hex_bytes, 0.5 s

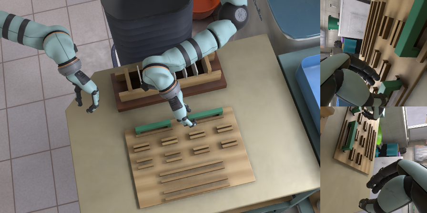R -272 1066 461, -24 85 -47, 89 -1 -46, 21, tips 13 22 105, 18 56 105, 3 56 105. L 32 1174 465, 49 87 11, -22 0 98, 26, tips 12 -20 105, 18 -59 106, 4 -59 105. Base. Camera 1232, -5 92 39, 100 5 0

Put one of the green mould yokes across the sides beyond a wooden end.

800800800800800800BD4800800800800800800800800800853801894800800800AC7800800800800800800800800800800800800
